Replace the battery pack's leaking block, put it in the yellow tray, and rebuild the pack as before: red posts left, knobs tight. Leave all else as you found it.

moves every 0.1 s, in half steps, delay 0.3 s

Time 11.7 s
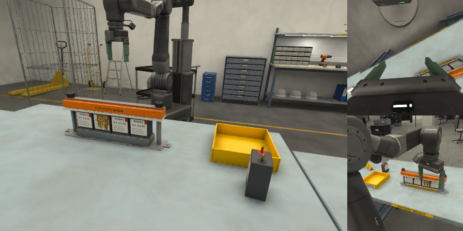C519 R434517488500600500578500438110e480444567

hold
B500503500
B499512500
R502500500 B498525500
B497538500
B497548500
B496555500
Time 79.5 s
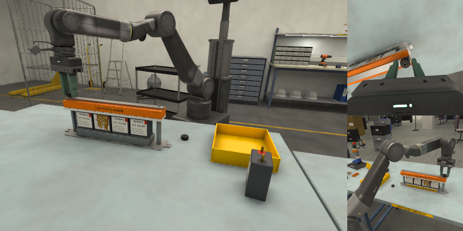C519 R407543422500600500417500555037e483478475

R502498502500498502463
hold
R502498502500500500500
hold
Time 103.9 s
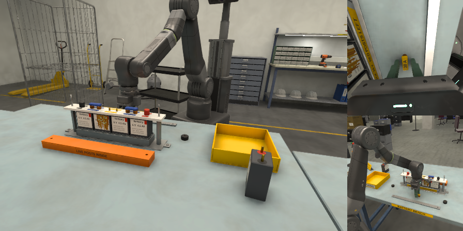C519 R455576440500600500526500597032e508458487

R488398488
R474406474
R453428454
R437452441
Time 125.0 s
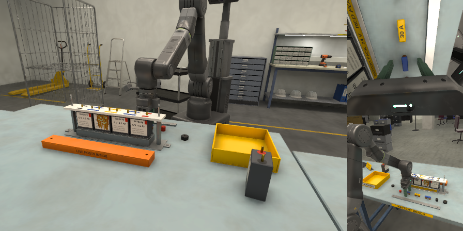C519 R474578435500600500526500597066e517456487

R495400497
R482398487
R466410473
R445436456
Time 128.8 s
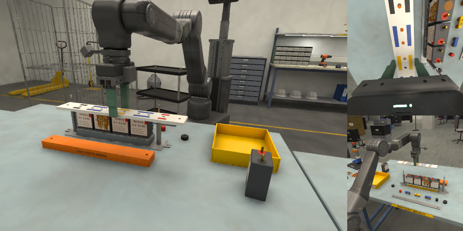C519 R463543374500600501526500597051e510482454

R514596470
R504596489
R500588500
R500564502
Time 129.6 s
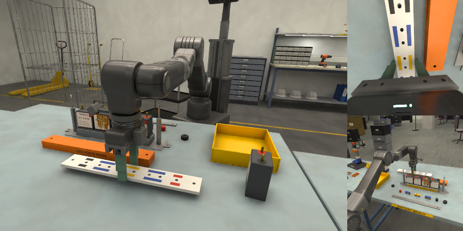C519 R471575356500600500526500597051e512503438

R500498502
hold
hold
hold
hold
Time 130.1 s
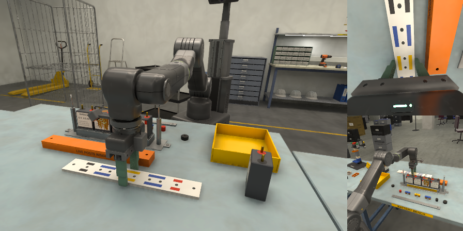C519 R471578356500600500526500597051e512504438

hold
hold
hold
R500498502500500500515
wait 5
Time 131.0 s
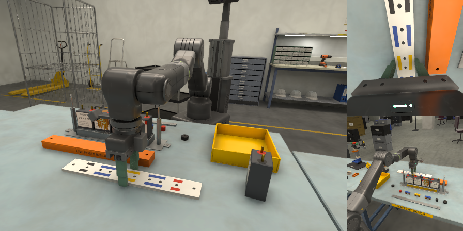C519 R471578356500600500526500597052e512504438

R499496504
R499478504
R498454502
R498426502
R497406507
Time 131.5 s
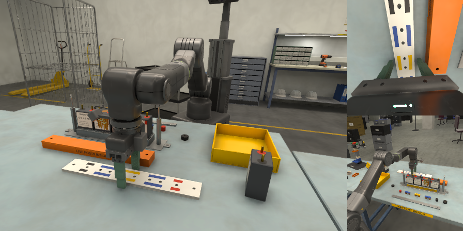C519 R471578356500600501526500597066e512504438

R489400522
R480406539
R469428563
R459454581
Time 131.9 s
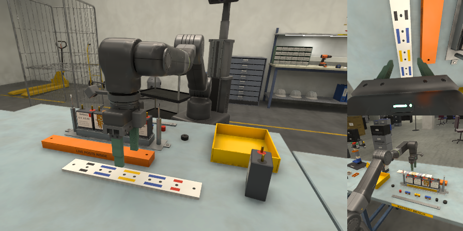C519 R471561357500600500526500597066e512501439

R453476592
R449490594
R450494596
R450496596
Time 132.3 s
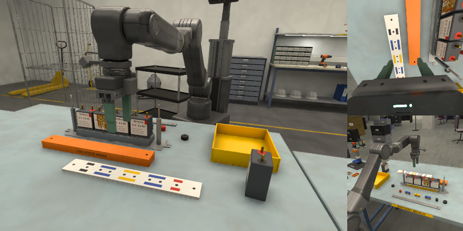C519 R464548368500600500526500597066e510487449

R450496596
R450496596
R451500594
R453506592
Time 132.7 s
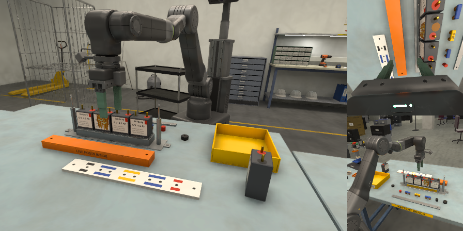C519 R452547391500600500526500597066e506474463

R464532570
R480560539
R494564515
R499546504
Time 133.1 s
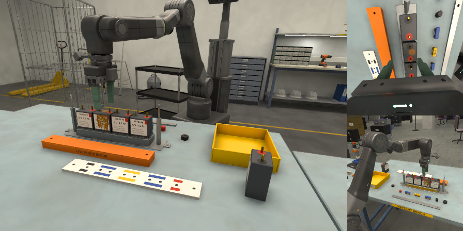C519 R442548409500600500526500597066e503467475

R500522502
hold
hold
hold
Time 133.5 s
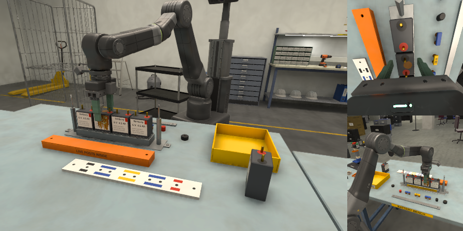C519 R439560414500600500526500597066e500468475

hold
R502498502500500500460
R502498502500500500460
R502498502498500500460
hold
R500498502500500500500
R500498500500500500460
R500498500500500500490
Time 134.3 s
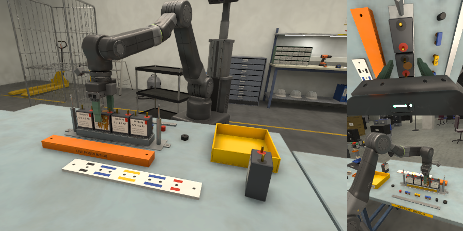C519 R439561414500600500526500597066e500468475

R500482502500500500490
R500460502500500500490
R500440502
R502432502
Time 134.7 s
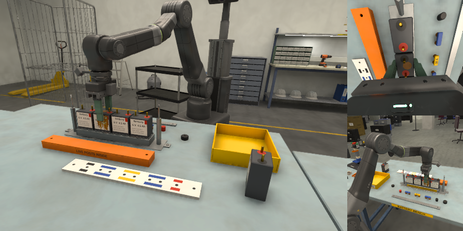C519 R439561414500600500526500597043e500468475

R502434502
R500436502
R500438502
R500438502
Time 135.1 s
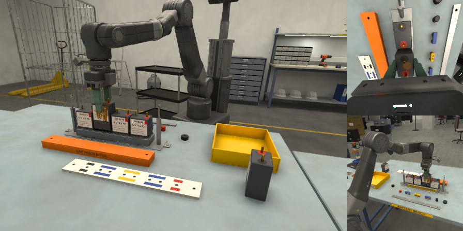C519 R439550414500600500526500597043e502466477

R502436500
R506432499500496500500
R526428498500492500500
R552424494500488500500
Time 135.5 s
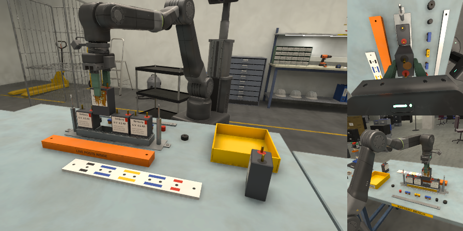C519 R439537414500600500526500597043e503464479

R581442488500484500500
R601468483498484500500
R609490482500484500500
R611496484500484500500
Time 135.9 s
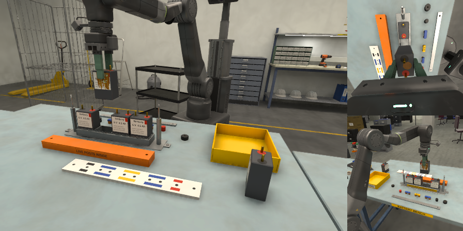C519 R444523413500600500520500598043e507462481

R609500484500484500500
R609498486500484500500
R609498484500484500500
R609498484500482500500
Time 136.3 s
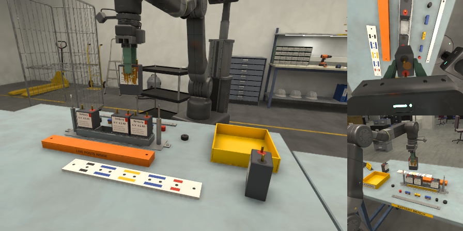C519 R467520409500600500508500600043e519456486

R609498484500484498500
R609498484500484498500
R609498484500484500500
R609498484500484500500
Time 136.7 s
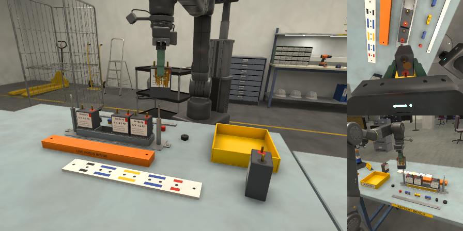C519 R491520406499600500495500600043e529453490

R609498484500484498500
R607498484498484498500
R607500486498484500500
R607502486500484500500
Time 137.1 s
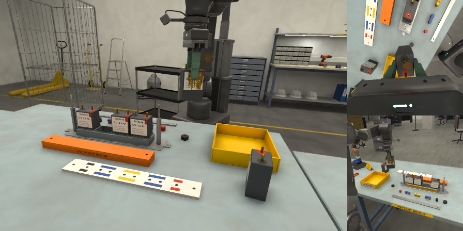C519 R515521402499600501483499599043e537452491

R603516485500482500500
R595536486500484500500
R572562491500484498500
R546582495500484498500
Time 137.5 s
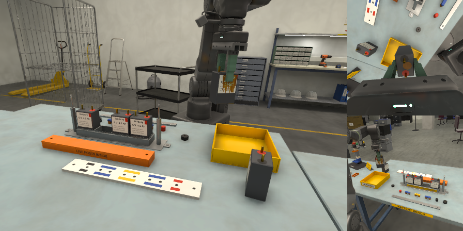C519 R539522398499600500471500596043e544452490

R520578499500486500500
R504562501500490500500
R498532502
R497508505
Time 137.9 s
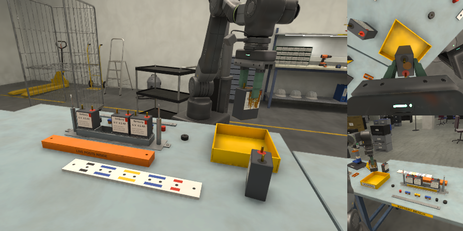C519 R555535396500600500459500591043e550455486

R499496504
hold
hold
R498510502
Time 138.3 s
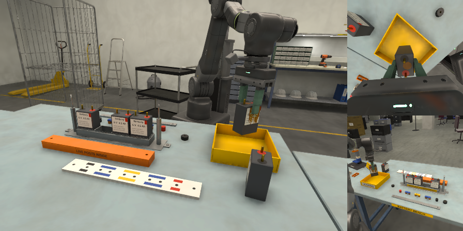C519 R556544395500600500455500590043e551456483

R498526502
R500546502
R500556502
R498548502
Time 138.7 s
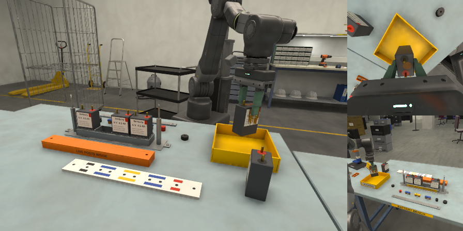C519 R556547396500600500455500590043e551456483

R499532504
R499518504
R501512504
R500506502
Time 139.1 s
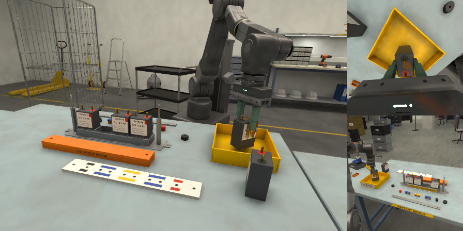C519 R556558395500600500455500590043e552458479

hold
hold
R500496502
hold
hold
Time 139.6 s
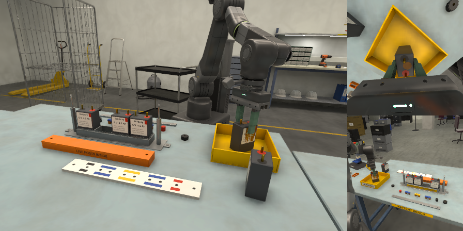C519 R556561396500600500455500590043e552459478

R498496502
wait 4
R500498502500500500524
hold
hold
hold
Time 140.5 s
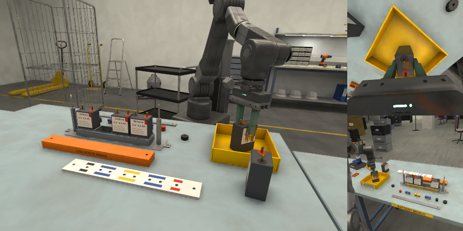C519 R556561395500600500455500590043e552459478

R500496502
R498480502
R498458502500498500500
R497434490500486500500
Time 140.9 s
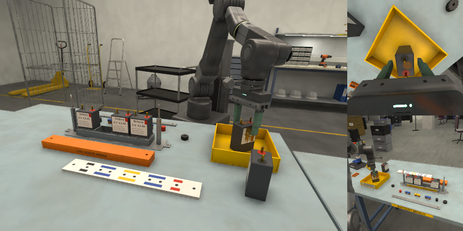C519 R556560395500600500455500590067e552459478

R494420473500474500500
R490432445500468500500
R486458419500466500500
R484482405500464500500
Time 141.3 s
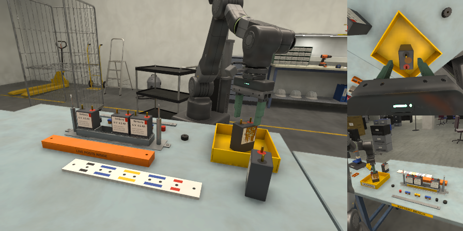C519 R556550394500600500449500586067e551458480

R481496402500464500500
R481500400500464500500
R481502400500464500500
R482506404498466500500
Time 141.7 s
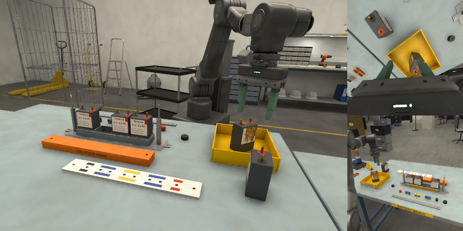C519 R554542378500600500431500572067e551465469

R485510409498468498500
R488520435498474498500
R493530465498480500500
R498520488498488500500
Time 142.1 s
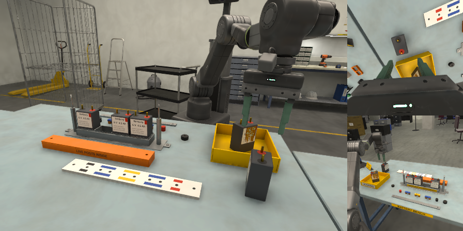C519 R549543354500600501413499549067e552483449

hold
hold
hold
hold
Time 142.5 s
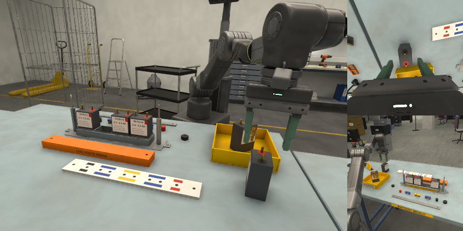C519 R548548346500600500407500537067e552497439

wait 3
R499514506
R499532508
R499544506
R501546504
R501540504
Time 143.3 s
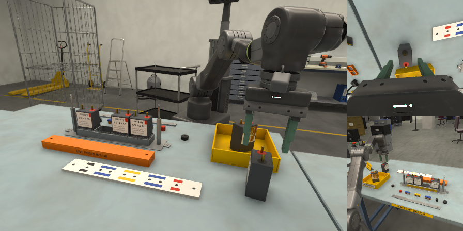C519 R548551346500600500407500537067e552496439

R501530504
R500514502
hold
hold
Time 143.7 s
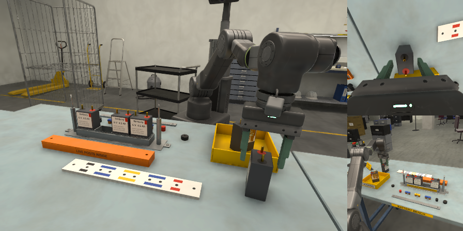C519 R548560347500600500407500537067e552496440

R499498504
hold
hold
R500498502500500500460
R500498502500500500460
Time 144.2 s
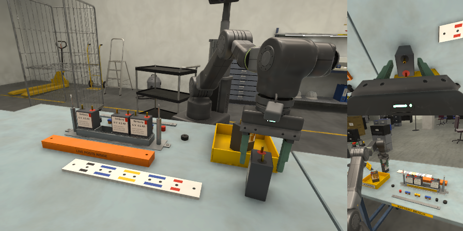C519 R548562347500600500407500537067e552496439

R500498502500500500460
R501496504500500500460
R501496504500500500490
R501496504500500500490
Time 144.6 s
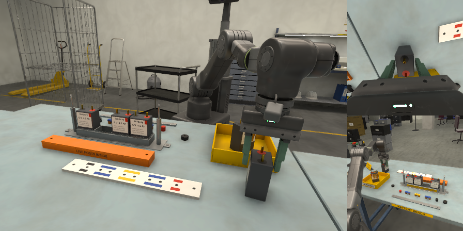C519 R548562347500600500407500537045e552496439

R498492502500502500490
R498472502500506500500
R499444504500510500500
R493416509498518500500
R482400515498526500500
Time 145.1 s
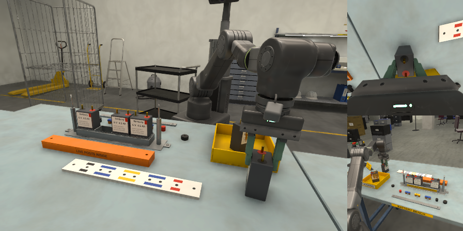C519 R548562347500600500407500538043e552496439

R460404528500530500500
R439426539500530500500
R422450550500530500500
R415470557500528500500
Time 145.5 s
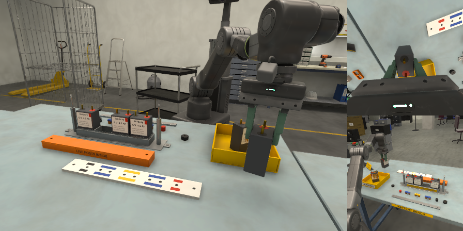C519 R545544349500600500415500552043e551493441

R412482560500528500500
R412484560500530500500
R411486558500530500500
R411486558500530500500
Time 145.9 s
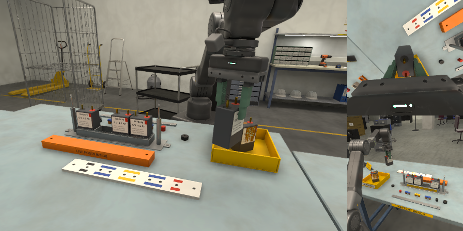C519 R528535359500600500428500570043e542481449

R412486560500530502500
R412484560500528502500
R412484560500528500500
R411486558500530500500
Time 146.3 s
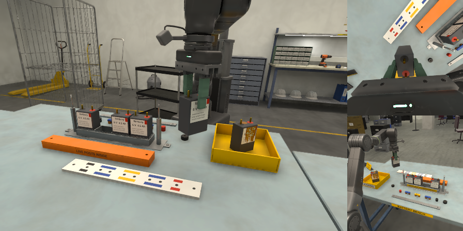C519 R509533371500600500446500584043e534471459

R411486558500530500500
R412486560500530500500
R412486560500530500500
R414486559500530500500
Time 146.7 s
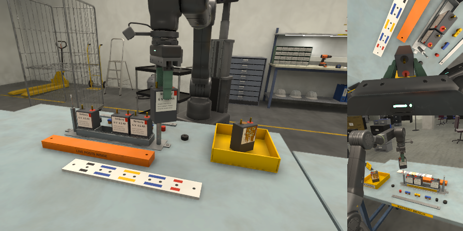C519 R489531383500600500466500594043e526466467

R414486559500528500500
R411486558500528502500
R411486558500530502500
R411488558500530500500
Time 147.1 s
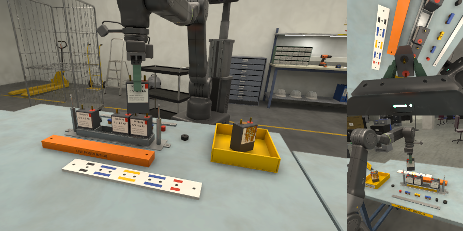C519 R470529395500600500488500599043e518463474

R413490557500528500500
R419498554500528500500
R443512539500522500500
R471524521500516502500
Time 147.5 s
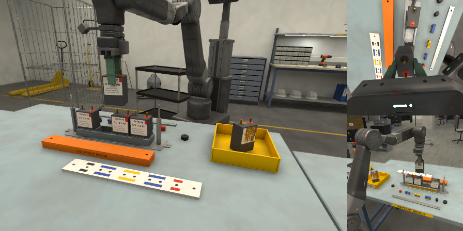C519 R450527407500600500511500599043e510462478

R491518507500508502500
hold
hold
R502494502
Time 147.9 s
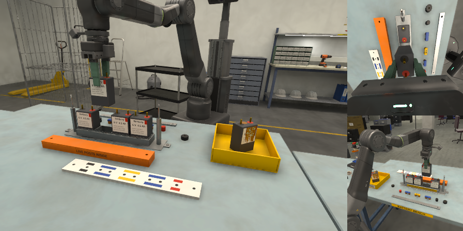C519 R439531414500600500526500597043e504464480

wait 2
R500510502
R500524502
R500532502
R502534502
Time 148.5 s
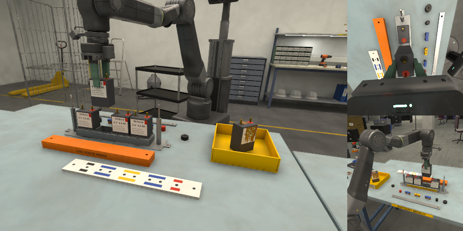C519 R439532414500600500526500597043e504464480

R503542504
R502550502
R500552502
R500546502
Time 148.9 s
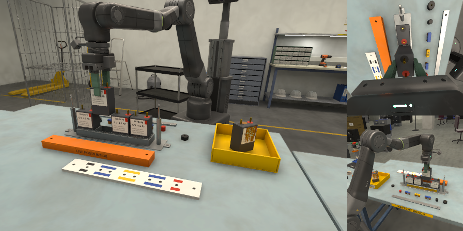C519 R439540414500600500526500597043e503464479

R502532502
R502522502
R502518502
R500516502
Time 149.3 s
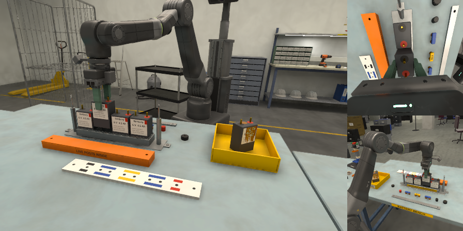C519 R439552414500600500526500597043e502466477

R500510502
hold
hold
R500494502
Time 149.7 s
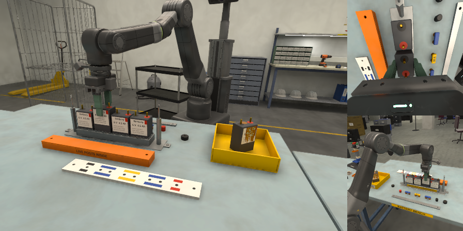C519 R439557414500600500526500597043e501467476

hold
R500500502
R500508502
R500514502
R500514502
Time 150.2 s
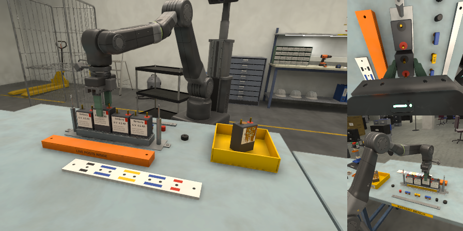C519 R439557414500600500526500597043e501467476

R500510502
hold
hold
hold
